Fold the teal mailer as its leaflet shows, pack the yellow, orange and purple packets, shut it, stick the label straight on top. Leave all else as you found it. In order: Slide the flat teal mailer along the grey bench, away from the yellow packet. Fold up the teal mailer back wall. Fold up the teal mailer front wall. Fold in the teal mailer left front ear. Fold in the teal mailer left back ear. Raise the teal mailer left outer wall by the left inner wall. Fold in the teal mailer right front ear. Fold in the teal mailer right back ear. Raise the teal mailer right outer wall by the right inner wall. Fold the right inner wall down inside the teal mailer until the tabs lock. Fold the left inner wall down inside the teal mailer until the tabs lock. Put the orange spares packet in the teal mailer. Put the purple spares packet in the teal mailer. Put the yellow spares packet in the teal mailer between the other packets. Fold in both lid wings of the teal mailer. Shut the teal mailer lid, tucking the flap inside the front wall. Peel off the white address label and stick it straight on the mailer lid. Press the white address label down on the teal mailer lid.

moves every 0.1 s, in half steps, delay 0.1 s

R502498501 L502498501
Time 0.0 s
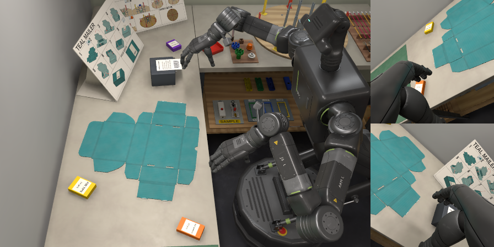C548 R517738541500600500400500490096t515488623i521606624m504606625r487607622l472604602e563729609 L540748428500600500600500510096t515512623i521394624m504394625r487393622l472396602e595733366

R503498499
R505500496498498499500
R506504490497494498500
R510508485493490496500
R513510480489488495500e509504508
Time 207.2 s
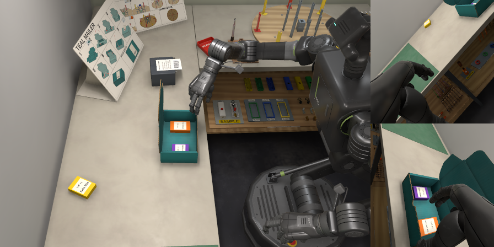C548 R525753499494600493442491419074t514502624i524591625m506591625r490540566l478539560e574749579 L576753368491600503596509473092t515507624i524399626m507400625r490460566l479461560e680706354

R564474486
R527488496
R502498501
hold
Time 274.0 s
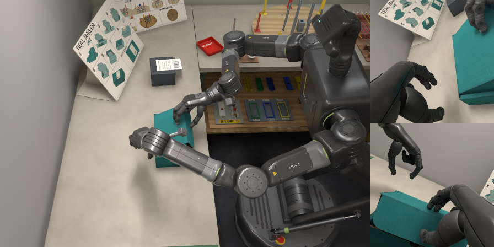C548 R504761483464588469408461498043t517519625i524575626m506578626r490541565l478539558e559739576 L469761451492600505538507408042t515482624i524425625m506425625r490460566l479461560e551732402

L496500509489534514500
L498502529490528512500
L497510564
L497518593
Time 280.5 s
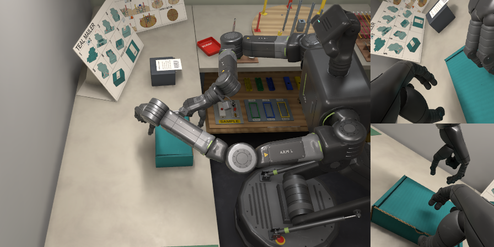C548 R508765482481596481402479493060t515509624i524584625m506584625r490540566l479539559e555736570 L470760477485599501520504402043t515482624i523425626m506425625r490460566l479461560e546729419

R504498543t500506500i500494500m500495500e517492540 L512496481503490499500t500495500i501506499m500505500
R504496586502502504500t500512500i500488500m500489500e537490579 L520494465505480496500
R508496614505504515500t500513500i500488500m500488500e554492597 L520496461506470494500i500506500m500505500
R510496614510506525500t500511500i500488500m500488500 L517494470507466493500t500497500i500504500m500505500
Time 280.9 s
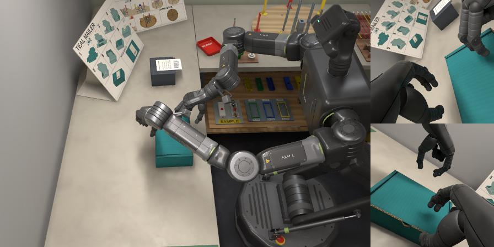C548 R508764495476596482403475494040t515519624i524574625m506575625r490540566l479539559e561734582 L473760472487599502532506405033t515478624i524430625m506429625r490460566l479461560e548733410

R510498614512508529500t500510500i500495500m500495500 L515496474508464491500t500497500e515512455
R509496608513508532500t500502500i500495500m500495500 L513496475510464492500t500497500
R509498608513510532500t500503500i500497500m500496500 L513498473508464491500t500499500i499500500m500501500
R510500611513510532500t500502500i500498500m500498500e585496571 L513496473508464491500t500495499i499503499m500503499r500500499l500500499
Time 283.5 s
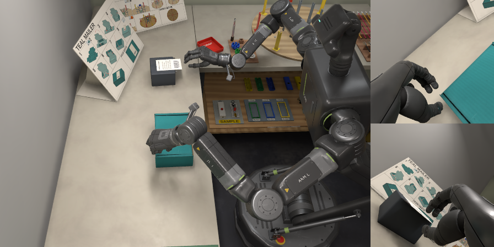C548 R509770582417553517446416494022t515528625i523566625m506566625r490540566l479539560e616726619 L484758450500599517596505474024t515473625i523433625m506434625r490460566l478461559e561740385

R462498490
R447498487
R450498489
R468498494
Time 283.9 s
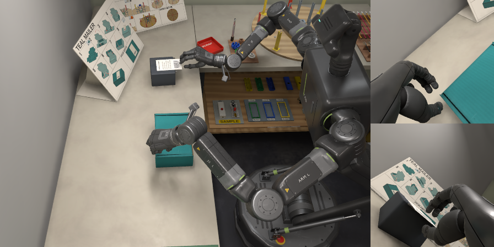C548 R501771581417553517446416494022t515528625i523566625m506566625r490540566l479539560e610731617 L484758450500599517596505474024t515473625i523433625m506434625r490460566l478461559e561740385

hold
hold
Rt500504500i500498500m500498500
Rt500506500i500496500m500496500
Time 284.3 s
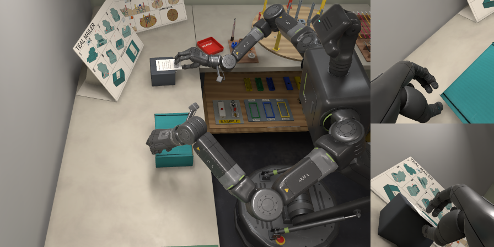C548 R498770580417552517446416494022t515528625i523565625m506566625r490540566l479539560e609732617 L484758450500599517596505474024t515473625i523433625m506434625r490460566l478461559e561740385

Rt500506500i500496500m500496500
Rt500506500i500495500m500496500
Rt500505500i500495500m500496500
Rt500505500i500495500m500496500
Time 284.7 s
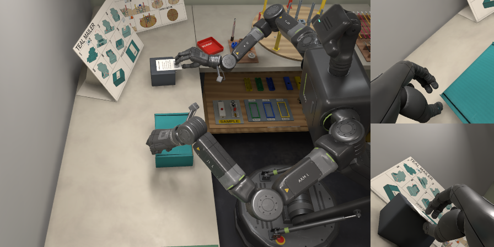C548 R498771580417553517446416494010t515536625i523560625m506561625r490540566l479539560e609732617 L484758450500599517596505474024t515473625i523433625m506434625r490460566l478461559e561740385

Rt500505500i500495500m500495500
Rt500505500i500495500m500495500
Ri500499500m500495500
Rt500502499m500495500
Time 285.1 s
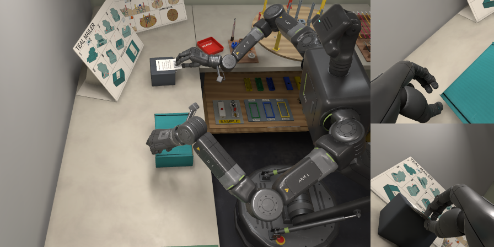C548 R499770580416552517446416494001t515540625i524556626m506555625r490540566l479539560e609732617 L484758450500599517596505474024t515473625i523433625m506434625r490460566l478461559e561740385

Rt500504498i500496498m500499499
Rt501508497i499493498m500498498r500500498l500500498
Rt501511496m500497497r500500497
Rt501510497l501500497
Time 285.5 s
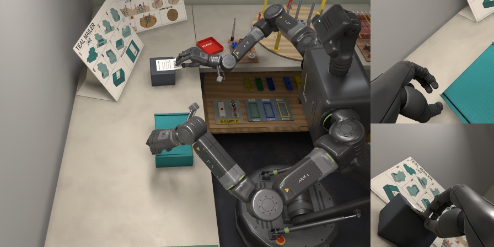C548 R498770580416552517446416494000t515541624i524556626m506554625r490540565l479539559e609732617 L484758450500599517596505474024t515473625i523433625m506434625r490460566l478461559e561740385

Rt501509497r500500497
Rr500500497l501501497
Ri499493498
Rr500500497l500500498
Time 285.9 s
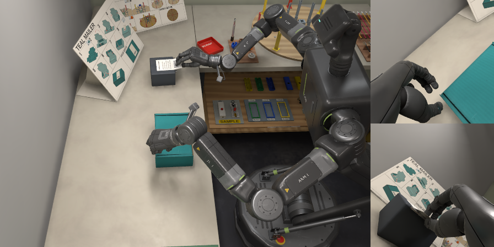C548 R498770581416552517446416494000t515542624i524556626m507555625r490540562l479540555e609732617 L484758450500599517596505474024t515473625i523433625m506434625r490460566l478461559e561740385

Rl500500498
Ri498494498r500501497l500500498
hold
Rr500501498l500501498
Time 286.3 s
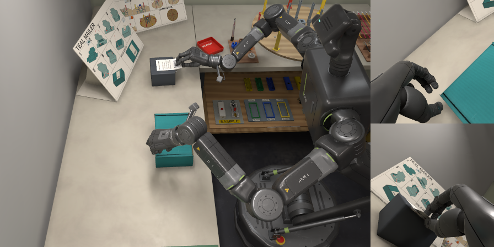C548 R498770581416552517446416494000t515542624i524556626m507554624r490541558l479540553e609732617 L484758450500599517596505474024t515473625i523433625m506434625r490460566l478461559e561740385

R502476497
R502434497r500501498
R504402483e515464510
R507392464e504468505
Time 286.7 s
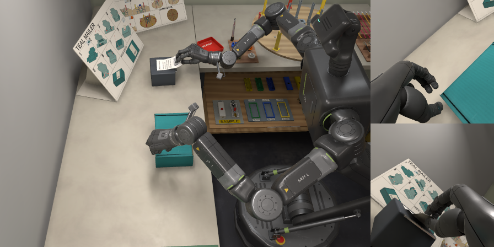C548 R498760580417553517446416494000t515543624i524554626m507554624r490542556l478541551e611728618 L484758450500599517596505474024t515473625i523433625m506434625r490460566l478461559e561740385

R506416435t501507498i499495498r500501499l500501499e481488497
R503446410
R503476392
R505488389500502500500
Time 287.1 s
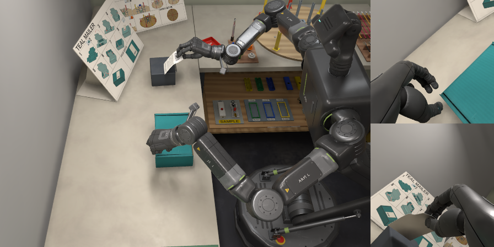C548 R499748563417553517446416494000t515543624i524554626m507554624r490543556l478542550e604728616 L484758450500599517596505474024t515473625i523433625m506434625r490460566l478461559e561740385

R506494387e414542457
R507496386500504500500e408542448
R507496386e405542437
R506498387499502497500e409544427
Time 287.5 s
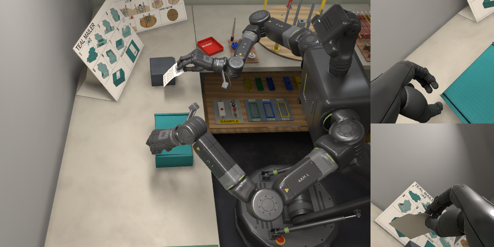C548 R500748541417553518446416495000t515543624i524554626m507554624r490543556l478542550e586737606 L484758450500599517596505474024t515473625i523433625m506434625r490460566l478461559e561740385

R506498387499502497500e413542418
R504496386e416538408
R506498387501502498500e422534400
R505498389501504498500e429530395
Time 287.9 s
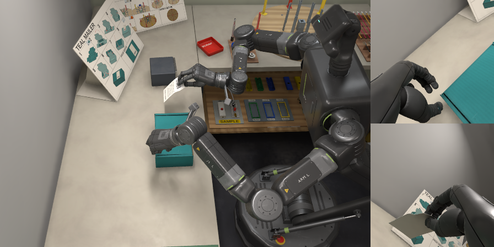C548 R501748518418554520444417496000t515543624i524554626m507554624r490543556l478542550e569745588 L484758450500599517596505474024t515473625i523433625m506434625r490460566l478461559e561740385

R505498389e438526389
R506498387500502500500e445522386
R508498388500502500500e455518385
R506496390498502499500e463512384
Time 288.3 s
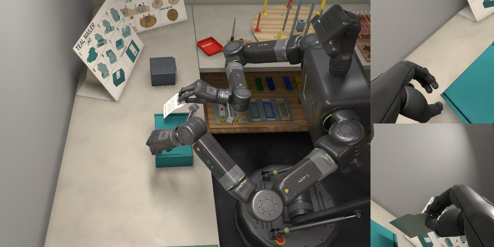C548 R502748496419555522443418497000t515543624i524554626m507554624r490543556l478542550e558750565 L484758450500599517596504474024t515473625i523433625m506434625r490460566l478461559e561740385

R507496412e477506407
R505498456
R502498489500500500500
hold
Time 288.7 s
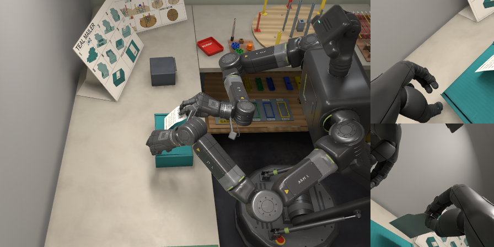C548 R502748484420555522443418498000t515543624i524554626m507554624r490543556l478542550e555750553 L484758450500598517596505474024t515473625i523433625m506434625r490460566l478461559e561740385

hold
hold
hold
R502498504
R501498506
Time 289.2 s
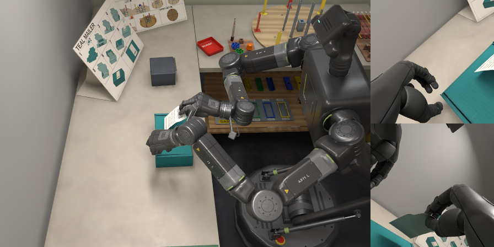C548 R502748484420555522443418498000t515543624i524554626m507554624r490543556l478542550e555750553 L484758450500598517596505474024t515473625i523433625m506434625r490460566l478461559e561740385

R501498506
hold
hold
R486508500500496500500
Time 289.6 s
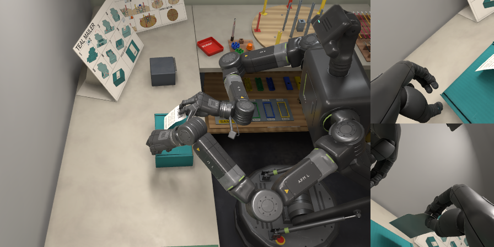C548 R502748485420555522443418498000t515543624i524554626m507554624r490543556l478542550e555750554 L484758450500598517596505474024t515473625i523433625m506434625r490460566l478461559e561740385

R469518497502492501500
R466530497502490501500
R479536496500492500500 L502498511
R498538499 L507498548500498500500
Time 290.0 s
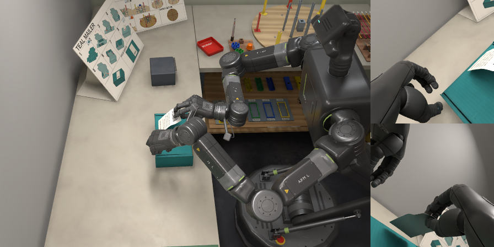C548 R496754483419555518443418494000t515543624i524554626m507554624r490543556l478542550e556752556 L484758450500598517597505474024t515473625i523433625m506434625r490460566l478461559e561740385

R516534501e508514503 L511500590
R523532505 L514506616499498502500
R525534506 L514514618499498502500
R521536504 L512532607e477512569
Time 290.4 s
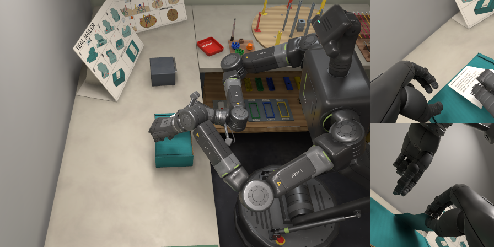C548 R499761484418555517443418494000t515543624i524554626m507554624r490543556l478542550e558755556 L486760470499599517597505476024t515473625i523433625m506434625r490460566l478461559e555742397

R519536500 L511548590500498500500
R514536500t502507498 L507548552
R512534500 L506534520
R507522500 L502522501
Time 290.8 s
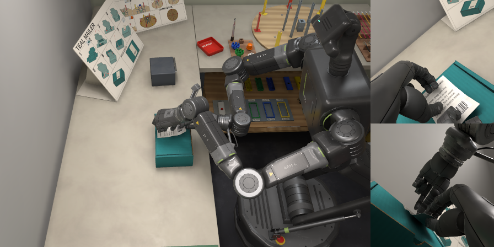C548 R502769484418555517443418494000t515543624i524554626m507554624r490543556l478542550e561759556 L487769482499599517597505476024t515473625i523433625m506434625r490460566l478461559e554745405

L503522499
Rt502505498m499497499l500500501 L501524498
Rt501506498r499500501 L501526498
Rt501507497 L501526498m500499501
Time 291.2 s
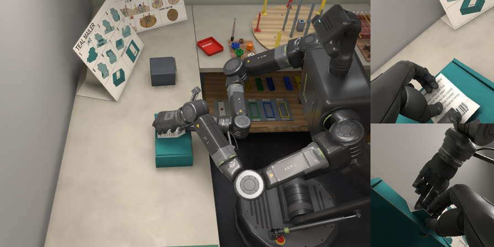C548 R503770484418555517443418494000t516542625i524554625m506554624r490543556l478542551e561760556 L487771483498598518597506476025t515473624i523433625m506434625r490460566l478461559e554747405

Rt501508497r500501500 Lt499500500
L501526498m500498501
hold
Lt499499500m500497502
Rt500504499i500498499m500499499 Lt500497500m500500501r500500499
R498494499t501500500i500499500m500499500 Lt500492499i500502500m500502500r500500498l501500498
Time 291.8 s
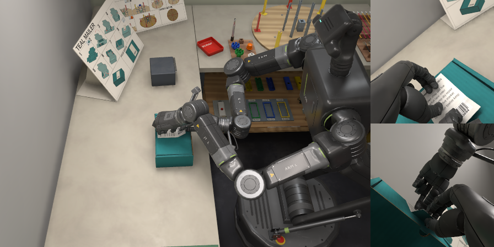C548 R503770484419555517443418494000t516542624i524554625m506554625r490543556l478542551e561760556 L487771483499598517597506476025t515474624i523433625m506435624r490460566l478461559e554747406

R498492499t500499500i500501500m500501500 Lt501489497i500504499m500503499r500500497
R497490501t500498500i500502500m500502500 Lr500500497l501499497
R497492501t500498500i500503500m500503500e493490500 L501526498t500491498m500502500r500500497
R496492500t500498499i500504500m500504500 Lt500496500r500500497l501500498
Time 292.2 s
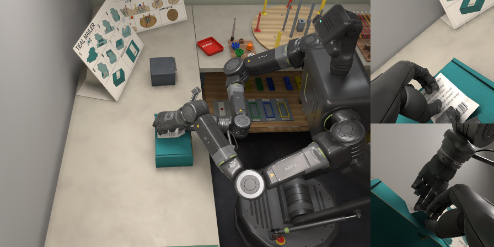C548 R502769484418555517443418494002t516539625i524556625m506556625r490543556l478542551e561759556 L487771483498598517597506476014t516466622i523437624m506438622r490460563l479460556e554747406

R497492501t499490499i500508500m500509500r500498503l501498502 Lt500497500r500500497l500500498
R497492501t499489499i500508500r500499503l500499503 Lt499498500l500500498
Rt499490499m500505501r500498506l501498505 Lt499500501i500499501m500499502r500499497l500500498
R500496500t499494499i500502500 Lt499502501m500498502l500499498
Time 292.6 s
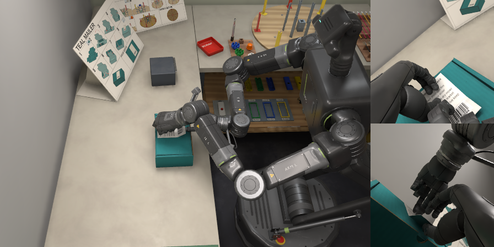C548 R501768484418555517443418494020t516529624i524563625m506564625r490542560l478540554e560758556 L487771483498598518597506476014t516466623i523437624m506438623r490460560l479460554e554747405

Rl500500502 Lt499503501i500499501l500499499
Ri500502500r500500502l500500502 Lt499504501i500499500m500497502r500499501l500500501
Rt498496501r500500502l501499502 Li500499500r500500503l501501502
R503498499t498497502i500503501r500500502l501499503 Lt499505501m500496502r500500503l501501503
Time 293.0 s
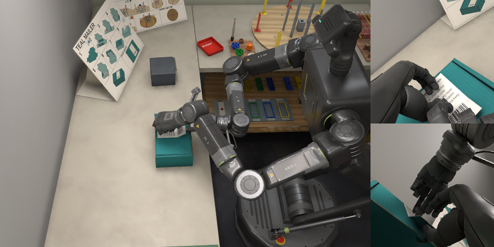C548 R501768484418555517443418494021t516528623i523562625m506564625r490541564l478539558e560758556 L487771483498598518597506476015t516466623i524435625m506438623r490459560l478460554e554747406

R507496500r500500502 Li500499500r500500503
R513494501t499498501i501503501 Ll500500502
R521494501r500499501 Lr500500502l500500502
R529496502t498499500 Lt499505502
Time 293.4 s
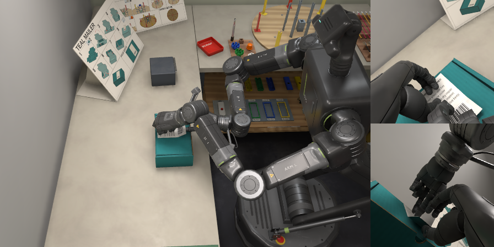C548 R502768484418555517443418494023t516527625i524565626m506564625r490541566l479539560e560759557 L487771483498598518597506476016t516467622i524434625m506438623r490459563l479460557e554747405

R535496501i500499500
R529496502t499502500 Lt499502501m500497502
R516498501 Lm500497502
Rt501503500 Lt498504501
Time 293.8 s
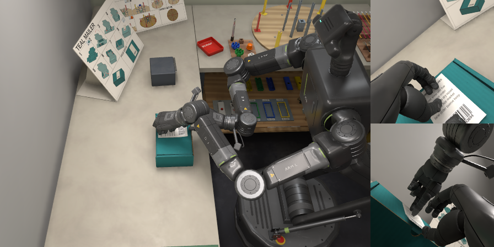C548 R508767484418555517443418494022t514528625i524565626m506564625r490540566l479539560e561760557 L487771483498598518597506476016t517467623i524434625m506437623r490459563l479460558e554747405

hold
hold
Lm500496502
Lt498504501
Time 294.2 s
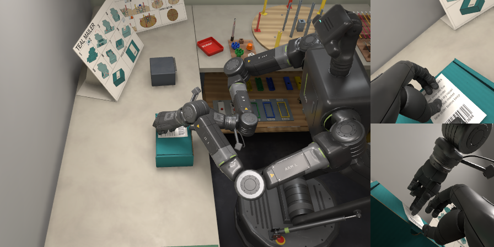C548 R508767484418555517443418494020t515530625i524564626m506564625r490540566l479539560e561760557 L487771483498598518597506476017t517468623i524434625m506438623r490459563l479460558e554747405

R498500499 Lr500501501
R497500498
Lm500497502
Lt499503501r500500499
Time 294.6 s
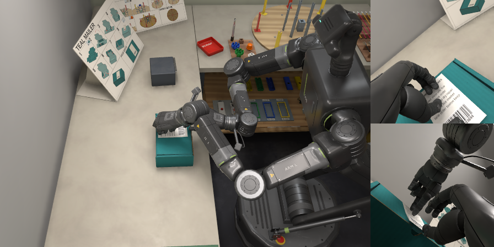C548 R508767484418555517443418494020t515530625i524564626m506564625r490540566l479539560e561760556 L487771483498598518597506476017t517468623i524434625m506438623r490460564l479460558e554747406

Lt499502501i500501500l500500499
Lr500499498
R500496507 L502520497
R502482542e502482542 L502508497
R504466579e509470579 L502494497t499503501i500499500
R502458604e520462603 L501480498t498504501
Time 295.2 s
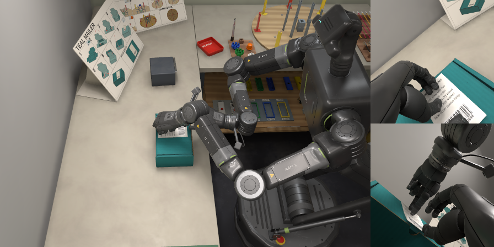C548 R508765489419555517443418494020t515530625i524564626m506564625r490540566l479539560e562757564 L487771483499598517597505476016t517467623i524435625m506437623r490459562l478460557e554747406

R499460609e531460608 L507466500r500500501
R494462610e541456607 L527466503502502501500t499503501i500499501m500498501r500501503l501501502
R493468603e544456597 L547476501
R496480566 L556494502500504500500i500499500l500500502
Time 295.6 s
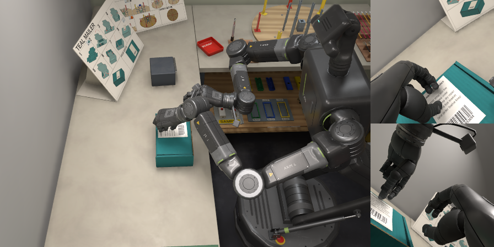C548 R507758511418555517443418494020t515530625i524564626m506564625r490540566l479539560e569749585 L490766483499598517597505476023t515472624i524434626m506434625r490460564l479461558e554745404

R498492525 L550508504t500501500r500500501
L532518502
L513518499l500500501
L503516499
